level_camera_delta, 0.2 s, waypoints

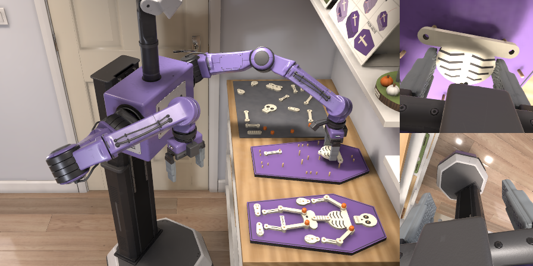R -51 860 997, 0 100 0, -78 0 -63, 94. L 508 1087 1365, 1 100 0, 0 0 -100, 78. Base. Camera 1146, -1 59 81, 100 1 0

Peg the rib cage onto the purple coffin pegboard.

R500500500 L499503500500500500490 B500500500
